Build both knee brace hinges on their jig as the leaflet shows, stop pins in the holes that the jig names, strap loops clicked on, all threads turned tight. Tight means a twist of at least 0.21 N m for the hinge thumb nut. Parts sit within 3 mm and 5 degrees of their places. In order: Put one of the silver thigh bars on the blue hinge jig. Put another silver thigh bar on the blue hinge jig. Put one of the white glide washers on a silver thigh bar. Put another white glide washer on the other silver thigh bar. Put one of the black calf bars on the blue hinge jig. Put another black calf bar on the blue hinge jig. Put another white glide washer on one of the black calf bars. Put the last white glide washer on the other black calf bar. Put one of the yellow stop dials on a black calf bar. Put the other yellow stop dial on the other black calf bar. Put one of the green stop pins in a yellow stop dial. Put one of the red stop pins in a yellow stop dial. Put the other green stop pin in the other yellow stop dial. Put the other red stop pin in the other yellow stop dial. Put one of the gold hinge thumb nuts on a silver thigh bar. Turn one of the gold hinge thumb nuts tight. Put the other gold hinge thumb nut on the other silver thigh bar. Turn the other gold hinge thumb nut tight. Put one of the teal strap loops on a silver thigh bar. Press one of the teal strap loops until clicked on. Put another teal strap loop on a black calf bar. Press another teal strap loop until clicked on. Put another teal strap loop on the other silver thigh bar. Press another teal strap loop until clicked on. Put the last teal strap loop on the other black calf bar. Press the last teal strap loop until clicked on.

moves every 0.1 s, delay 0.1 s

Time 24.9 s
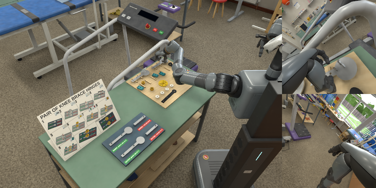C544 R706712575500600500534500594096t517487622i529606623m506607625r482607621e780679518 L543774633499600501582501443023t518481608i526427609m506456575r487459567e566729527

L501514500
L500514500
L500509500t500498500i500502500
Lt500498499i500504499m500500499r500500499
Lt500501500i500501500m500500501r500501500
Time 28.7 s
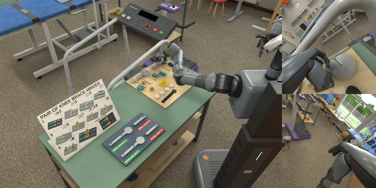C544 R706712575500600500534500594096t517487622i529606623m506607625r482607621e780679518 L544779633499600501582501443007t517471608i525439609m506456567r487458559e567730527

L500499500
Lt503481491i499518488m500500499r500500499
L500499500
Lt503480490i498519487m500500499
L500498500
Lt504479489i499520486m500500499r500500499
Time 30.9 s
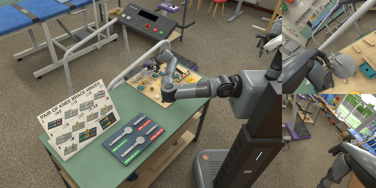C544 R706712575500600500534500594096t517487622i529606623m506607625r482607621e780679518 L523761580499600501582502443007t517471608i525439609m506456564r486458557e541717473

L477500439
L477499439
L477499439
L477500439e523505454
L477500440e525504458
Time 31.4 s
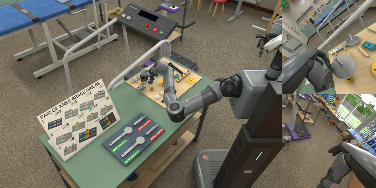C544 R706712575500600500534500594096t517487622i529606623m506607625r482607621e780679518 L511761548500600501583501444007t517471608i525439609m506456564r486458557e549724444

L478499440499499500500e530516465
L478499441e533528475
L478500441e532526481
L479500441499500499500e528520485
L479500441e525519491
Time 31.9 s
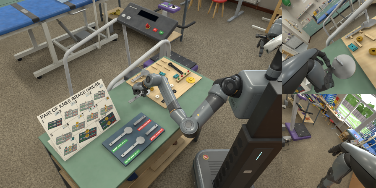C544 R706712575500600500534500594096t517487622i529606623m506607625r482607621e780679519 L498761515500600501583500444007t517471608i525439609m506456564r486458557e565734426

L479500441e521513492
L479500442e516502489
L478499442499499500500e512505495
L478499441e508505498
L479501442
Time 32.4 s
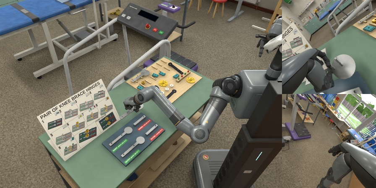C544 R706712575500600500534500594096t517487622i529606623m506607625r482607621e780679519 L486761482501600500583499445007t517471608i525439609m506456564r486458557e576740421

L479502442e501495495
L481507448e499504504
L484514457e498504505
L490519472e500502502
L495520486
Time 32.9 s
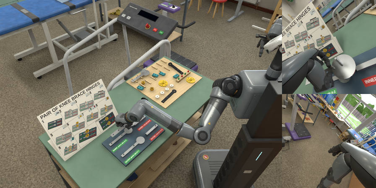C544 R706712575500600500534500594096t517487622i529606623m506607625r482607621e780679518 L475765453501600500583499445007t517471608i525439609m506456564r486458557e577741420

L499514495
hold
hold
hold
L498505503500501497500
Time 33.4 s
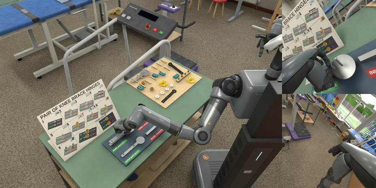C544 R706712575500600500534500594096t517487622i529606623m506607625r482607621e780679518 L473771449501600499583499445007t517471608i525439609m506456564r486458557e578742421

L496510504501502496500
L496507503501501497500
hold
L501499500
hold
